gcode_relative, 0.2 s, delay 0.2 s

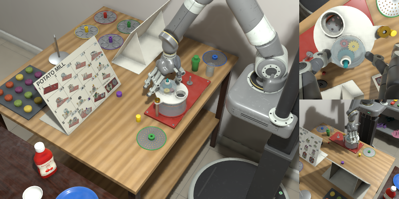R 484 67 148, 1 2 -100, 54 84 2, 82, tips 0 -56 176, 30 110 169, 0 49 178, -30 101 174. Camera -149 1188 1373, 38 -58 -72, -84 -55 0

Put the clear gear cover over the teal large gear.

G91 G1 X-0.3 Y0.1 Z-0.8 A0.0 B0.0 C0.0 S67.6
